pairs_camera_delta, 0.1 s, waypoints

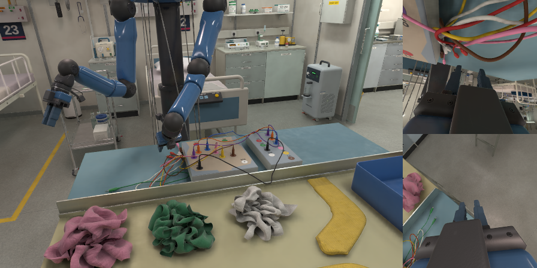R -582 -44 1030, -28 95 -13, -86 -19 47, 21. L -160 58 1195, -25 45 86, -90 22 -38, 40. Base. Camera 630, -3 -91 -42

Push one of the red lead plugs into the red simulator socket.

R: position x=+0 y=-1 z=+0 | L: position x=+20 y=+0 z=+22 | base forward=+0 left=+0 turn_left=+0.0
